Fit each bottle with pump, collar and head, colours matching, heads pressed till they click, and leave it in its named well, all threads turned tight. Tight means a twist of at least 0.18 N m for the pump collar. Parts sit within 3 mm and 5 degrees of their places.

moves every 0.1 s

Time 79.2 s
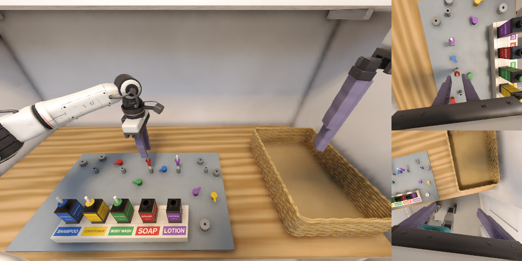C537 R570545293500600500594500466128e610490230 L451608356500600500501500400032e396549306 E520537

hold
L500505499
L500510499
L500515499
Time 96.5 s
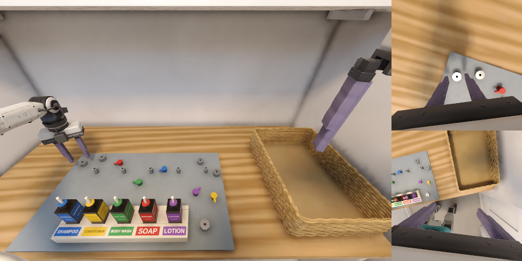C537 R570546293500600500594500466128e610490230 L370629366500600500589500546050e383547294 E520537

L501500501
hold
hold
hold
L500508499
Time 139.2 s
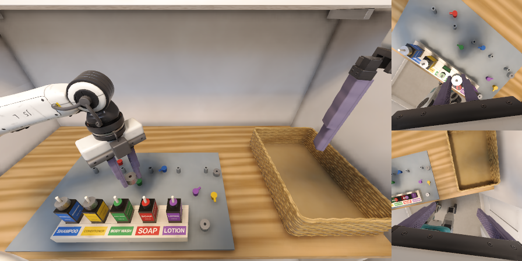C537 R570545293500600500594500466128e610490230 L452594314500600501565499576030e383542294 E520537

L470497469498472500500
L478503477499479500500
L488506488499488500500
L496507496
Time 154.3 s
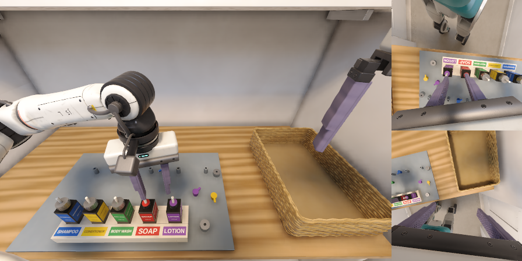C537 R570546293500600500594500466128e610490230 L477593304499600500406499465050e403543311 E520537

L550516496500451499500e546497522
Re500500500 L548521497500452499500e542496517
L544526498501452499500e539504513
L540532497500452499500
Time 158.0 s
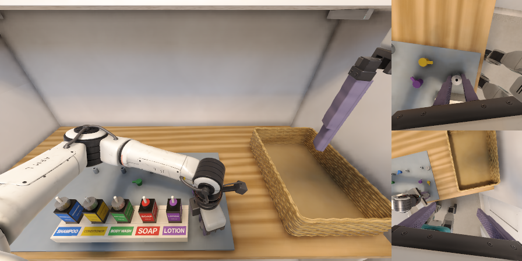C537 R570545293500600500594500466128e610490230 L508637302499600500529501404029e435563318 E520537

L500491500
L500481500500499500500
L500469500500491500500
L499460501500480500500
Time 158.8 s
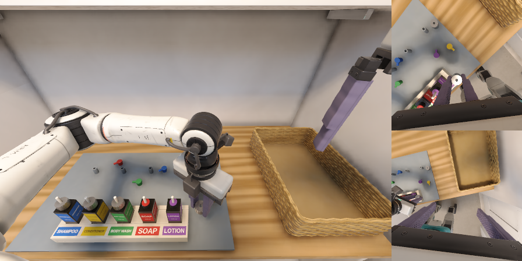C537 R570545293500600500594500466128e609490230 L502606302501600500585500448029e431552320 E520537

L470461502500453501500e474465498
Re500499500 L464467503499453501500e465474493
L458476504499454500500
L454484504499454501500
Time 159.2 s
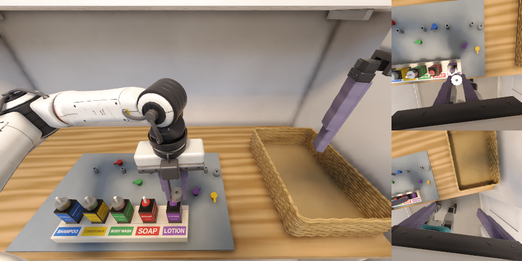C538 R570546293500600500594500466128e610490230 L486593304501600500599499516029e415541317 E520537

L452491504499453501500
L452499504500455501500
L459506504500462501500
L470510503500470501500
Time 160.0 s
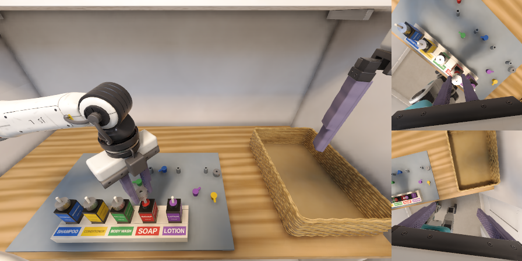C537 R570546293500600500594500466128e610490230 L464597305500600500564500577029e390541302 E520537

hold
L500505501
L500511502
L500515501
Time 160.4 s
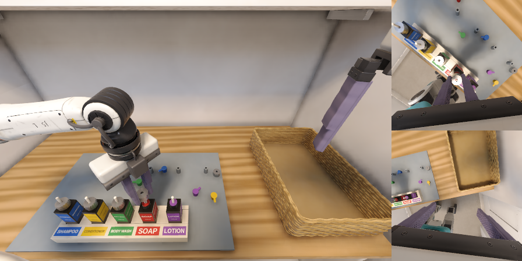C537 R570546293500600500594500466128e610490230 L464600306499600500564500577029e390542302 E520537

L500515500500500499500
L500512500
L500508500
hold
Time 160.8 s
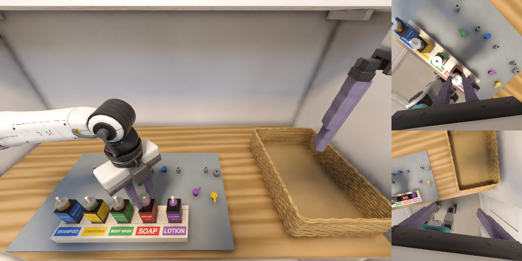C537 R570546293500600500594500466128e610490230 L464605306500600500564500577029e389544301 E520537

hold
hold
L500505500
L500510500
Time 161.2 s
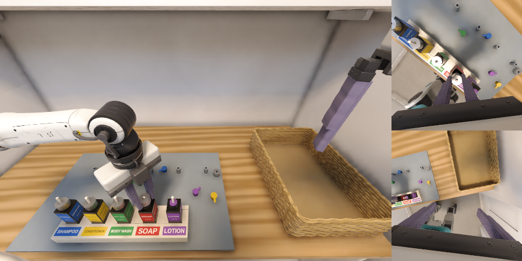C537 R570546293500600500594500466128e610490230 L464606306500600500564500577029e389545301 E520537

L500511500
L500509500500504500500
L500505500500522500500e500498500
L500502500500542500500e499498500
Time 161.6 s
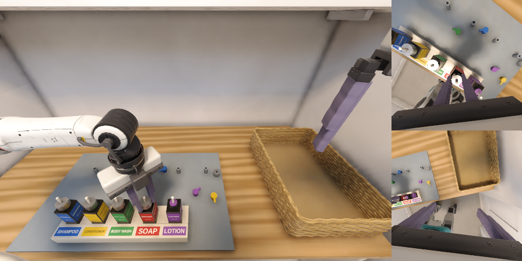C537 R570546293500600500594500466128e610490230 L464609306500600500580500560029e389546301 E520537

L500501500500552500500
L500501500500554500500
L500501500500554500500
L500501500500554499500e499497499
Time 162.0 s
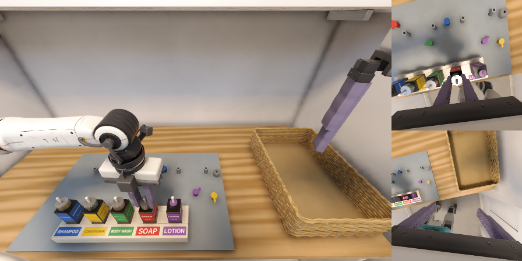C537 R570546293500600500594500466128e610490230 L464609306500600500599500483029e390546301 E520537

L500501500500554499500
L500501500500554500500
L500501500500554500500
L500501500500553499500
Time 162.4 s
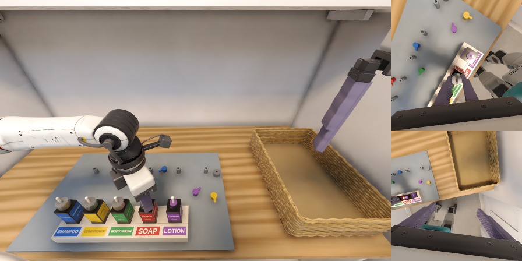C537 R570546293500600500594500466128e610490230 L464609306499600500555500417029e390545301 E520537

L500501500500553499500
L500501500500554500500e499497500
L500501500500554500500
L500501500500554500500
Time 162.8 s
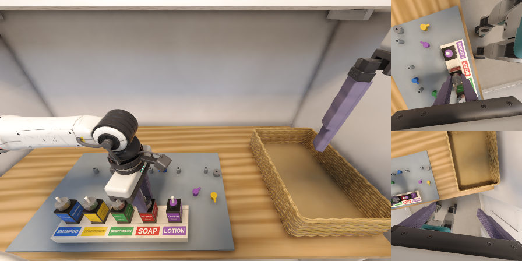C537 R570546293500600500594500466128e609490230 L464609306500600500478500403029e389545301 E520537

L500501500500554500500
L500501500500554500500
L500501500500554500500
L500501500500554500500e500496500
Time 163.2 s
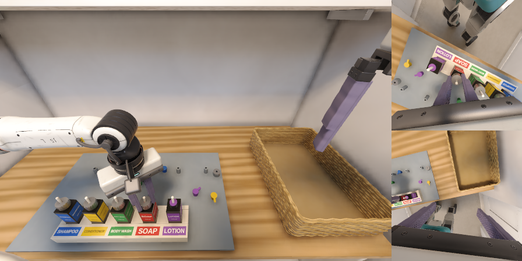C537 R570546293500600500594500466128e610490230 L464609306500600501414500450029e389545300 E520537

L500501500500554500500
L500501500500553500500
L500501500500553500500
L500501500500554500500
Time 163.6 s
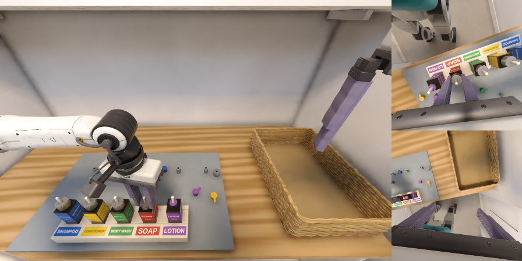C537 R570545293500600500594500466128e610490230 L464609306501600500404500528029e389544300 E520537

L500501500500554500500
L500501500500554500500
L500501500500554500500e502496501
L500501500500550500500
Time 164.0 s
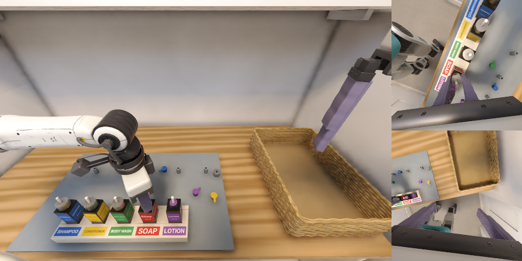C537 R570546293500600500594500466128e610490230 L464610306500600500454500589029e389544300 E520537

L500501500500531500500
L500501500500511500500
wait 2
L500501500500500500513
hold
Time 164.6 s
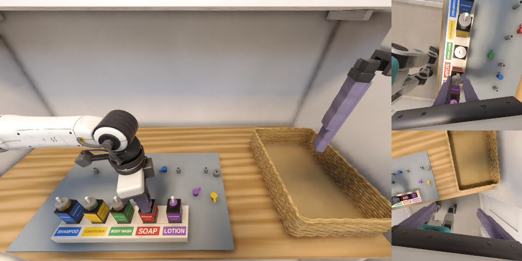C537 R570546293500600500594500466128e610490230 L464610306500600500472500596029e389544301 E520537

hold
L500501500500499500500
hold
hold
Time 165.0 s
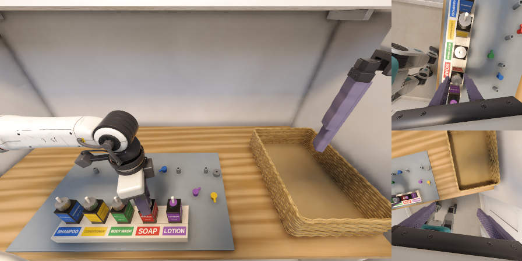C537 R570546293500600500594500466128e610490230 L464610306500600500471500596042e389544300 E520537

L500500500500496500500
L500500500500478500500
L500500501500459500500
L500500500500450500500
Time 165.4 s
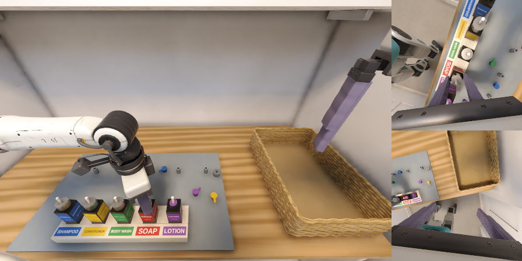C537 R570546293500600500594500466128e610490230 L464610306500600500442500582042e389544300 E520537

L500500500500448500500
L500500500500448500500
L500500500500449500500
L500500500500449500500e499498500
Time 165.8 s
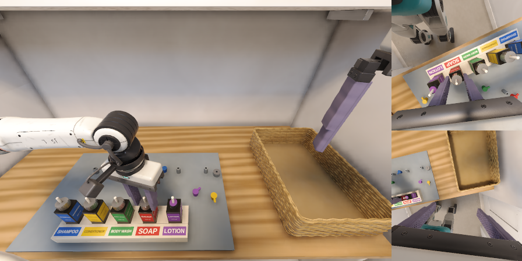C537 R570546293500600500594500466128e610490230 L464610306500600500401500517042e389545300 E520537

L500500500500448500500
L500500500500448500500
L500500500500448500500
L500500500500448500500
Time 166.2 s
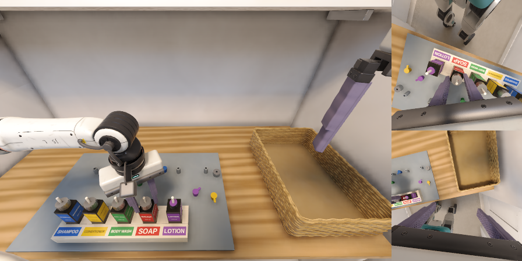C537 R570546293500600500594500466128e610490230 L464610306500600501418500442042e389545301 E520537

L500500500500449500500e498497500
L500500500500449500500
L500500500500448500500
L500500500500448500500
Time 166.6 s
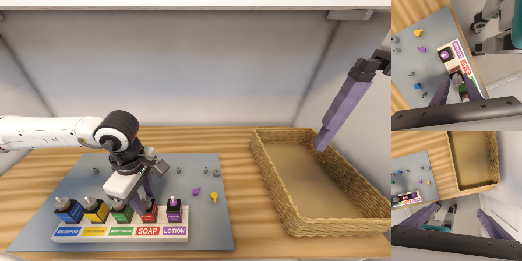C537 R570546293500600500594500466128e610490230 L464610306499600500483500401042e390545301 E520537

L500500500500448500500
L500500500500448499500
L500500500500449500500
L500500500500449500500e500499500
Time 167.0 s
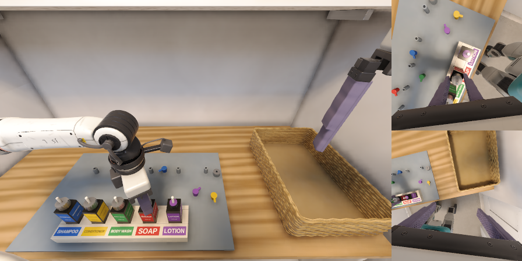C537 R570546293500600500594500466128e610490230 L464610306500600500557500418042e390546301 E520537

L500500500500448500500
L500500500500448500500
L500500500500448500500
L500500500500449500500
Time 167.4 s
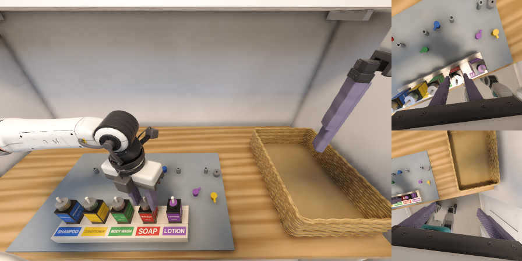C537 R570546293500600500594500466128e610490230 L464610306500600500599500483042e389546300 E520537

L500500500500449500500e500498500
L500500500500448500500
L500500500500448500500
L500500500500448500500
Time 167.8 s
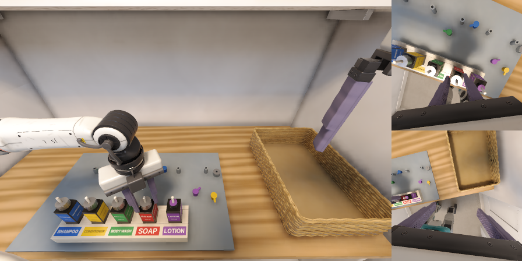C537 R570546293500600500594500466128e610490230 L464610306500600500582500557042e389546300 E520537

L500500500500452500500
L500500500500470500500
L500500500
hold
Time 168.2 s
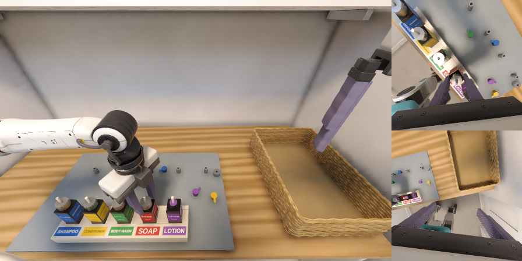C537 R570546293500600500594500466128e610490230 L464610306501600500547499588042e389546300 E520537

L500500500499500500479
hold
hold
hold
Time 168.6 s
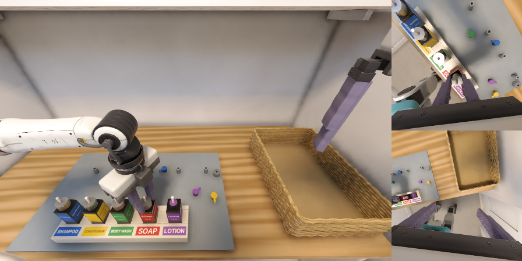C537 R570546293500600500594500466128e610490230 L464610306501600499547500588030e389547300 E520537

hold
hold
L500500500500504500500
L500500500500523500500e502497501
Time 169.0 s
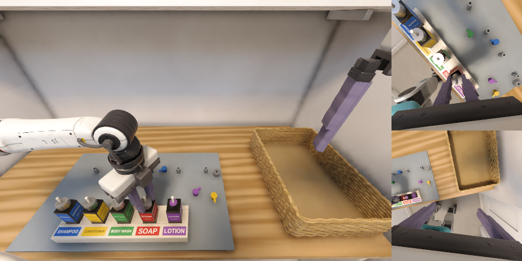C537 R570546293500600500594500466128e610490230 L464610306501600500553500585029e389547300 E520537

L500500500500543500500
L500500500501551500500
L500500500501553500500
L500500500500553500500
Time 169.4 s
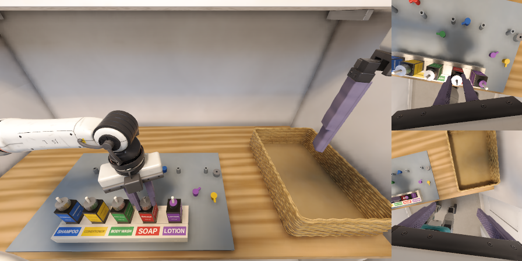C537 R570546293500600500594500466128e610490230 L464610306500600500597500524029e389546300 E520537

L500500500500553500500e502498501
L500500500500554500500
L500500500501554500500
L500500500500553500500
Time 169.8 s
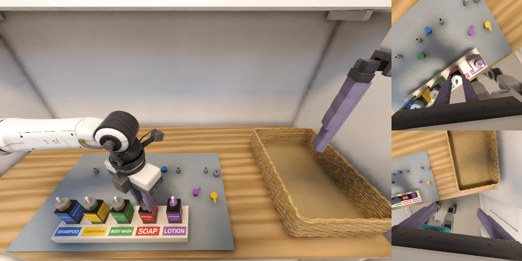C537 R570546293500600500594500466128e610490230 L464610306500600500584500446029e389546301 E520537

L500500500500553500500e501497501
L500500500500553500500
L500500500500553500500
L500500500500554499500
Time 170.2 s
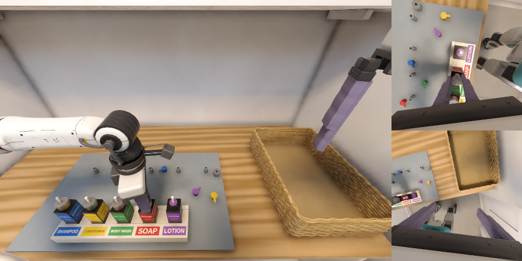C537 R570545293500600500594500466128e610490230 L464610306499600500519500402029e390545301 E520537

L500500500500554499500
L500500500500553500500
L500500500500553500500e499497500
L500500500500553500500
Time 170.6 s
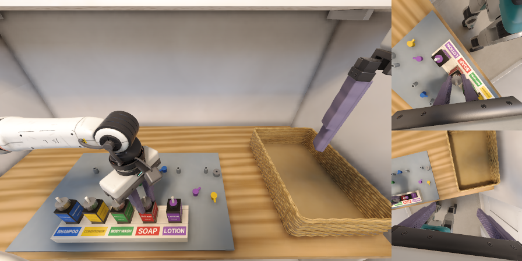C537 R570546293500600500594500466128e609490230 L464610306500600500442500418029e390545301 E520537

L500500500500553500500
L500500500500554500500
L500500501500554499500
L500500500500553499500e498497498
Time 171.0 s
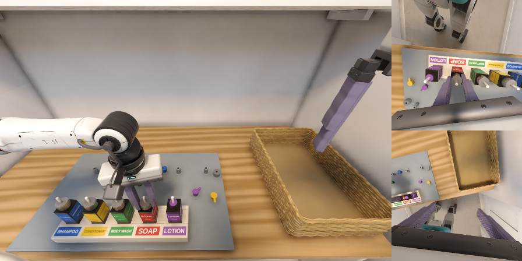C537 R570546293500600500594500466128e610490230 L464611306500600500401500485029e389545300 E520537

L500500500500553500500
L501500500500553500500
L500500500500554500500
L500500500500555500500
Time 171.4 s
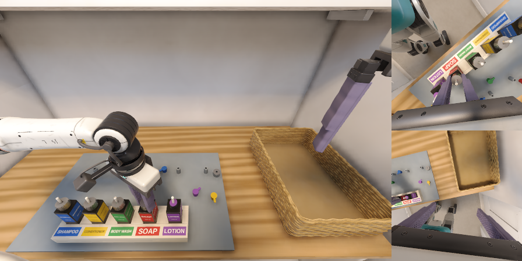C537 R570546293500600500594500466128e610490230 L464611306500600500420500560030e389545300 E520537

L500500500500551500500
L500500500500533500500e499497500
hold
hold
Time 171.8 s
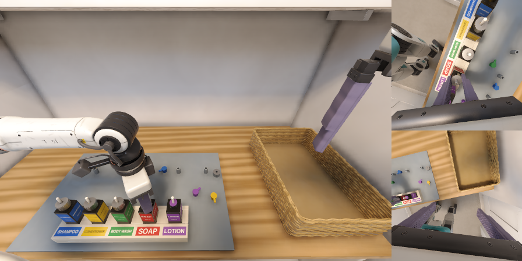C537 R570546293500600500594500466128e610490230 L464611306500600500448500585029e389544300 E520537

hold
L500500500500502500521
hold
hold
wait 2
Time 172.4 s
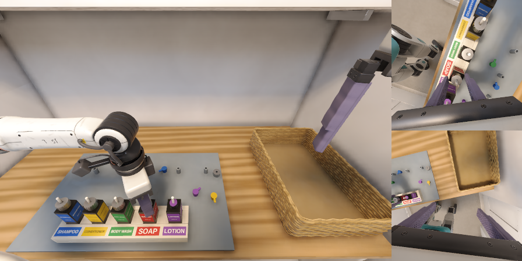C537 R570546293500600500594500466128e610490230 L464611306500600500449500586050e389544300 E520537

hold
L500495500
L500487500
L500478500
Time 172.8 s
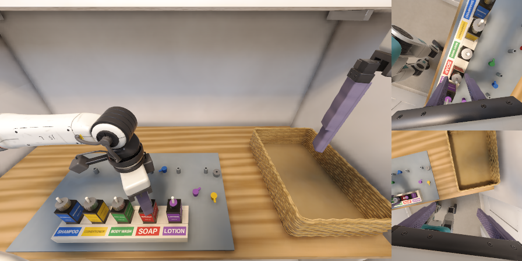C537 R570546293500600500594500466128e610490230 L464607306500600500449500586050e389544300 E520537

L500469500
L503470503500496500500
L510481508500488500500
L520493516500476501500
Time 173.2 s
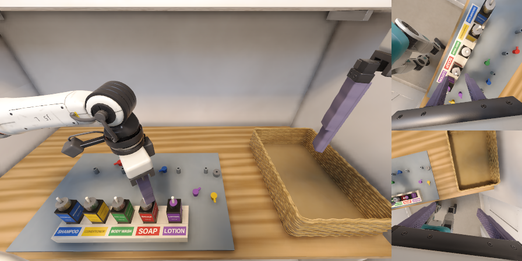C537 R570546293500600500594500466128e610490230 L467596308500600500438500579050e392540303 E520537

L530500524500465501500e530498524
L536504530500458500500e535498524
L538507531500455500500e537500522
L538509531500455500500
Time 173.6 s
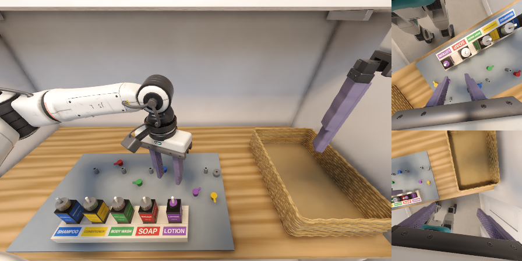C537 R570546293500600500594500466128e610490230 L483598321499600499404499527050e407540313 E520537

L538510531501455499500
L538512531501455499500
L538514531501455500500
L538515531501455500500
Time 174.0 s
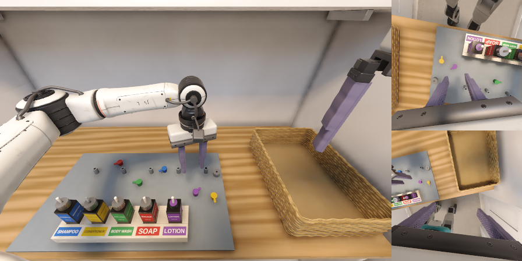C537 R570546293500600500594500466128e610490230 L500604335499600499409499460050e424542320 E520537

L537517530501455499500
L536519529501454499500
L535522529501454500500
L533526528502455500500
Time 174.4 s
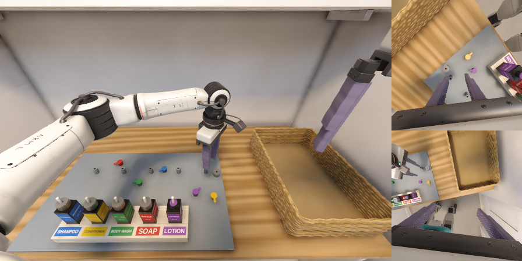C537 R570546293500600500594500466128e610490230 L515612347499600499456498410050e443545322 E520537

L529531525502456499500
L521534518501463499500
L510533510501476499500
L504527504501488499500
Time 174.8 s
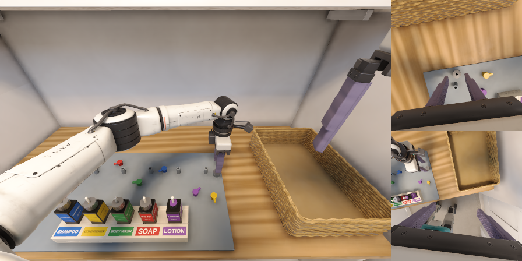C537 R570546293500600500594500466128e609490230 L523626354500600499501499400050e456552319 E520537

L500517501
L500508500501499500500
hold
hold
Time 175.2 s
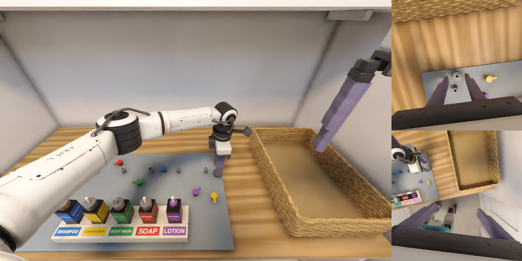C537 R570546293500600500594500466128e610490230 L523629354500600500503500400050e457554319 E520537

hold
L499509500
L499518499
L500520499
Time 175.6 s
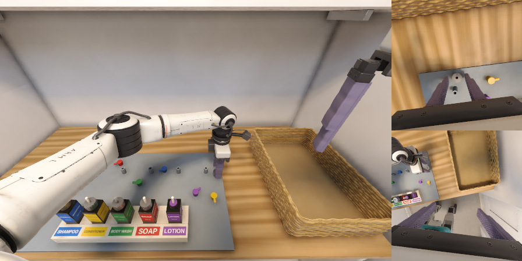C537 R570546293500600500594500466128e610490230 L523634353500600500503500400050e457556319 E520537

L500516500
L500509500
L500503500
hold
L500500500500500500471
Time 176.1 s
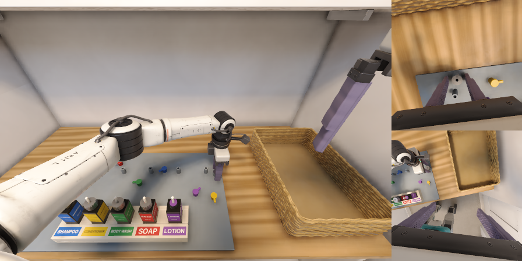C537 R570546293500600500594500466128e610490230 L523638354500600500503500400050e458558318 E520537

hold
hold
L500501500
hold
hold
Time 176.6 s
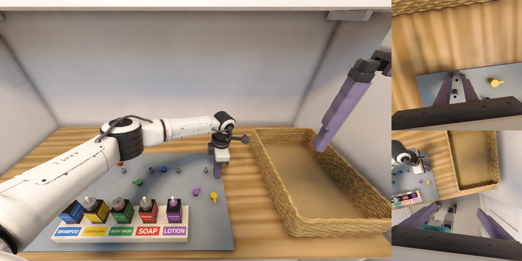C537 R570546293500600500594500466128e610490230 L523638354500600500503500400030e458558318 E520537

hold
hold
L500492499500495500500
L498481497500488500500
L493468492500476500500
